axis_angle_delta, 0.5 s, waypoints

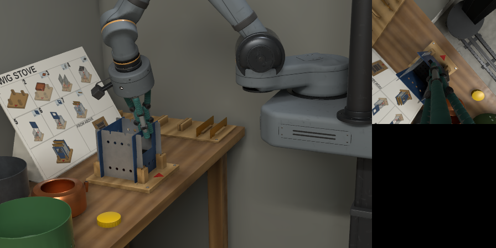R 468 121 122, 1 -34 -94, -100 1 -2, 6. Base. Camera -261 1404 638, 41 -85 -32, -91 -42 -3

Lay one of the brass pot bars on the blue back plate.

position: 0.0 0.0 0.0; rotation: 0.18 0.55 -0.81 0.2; gripper: 2.1
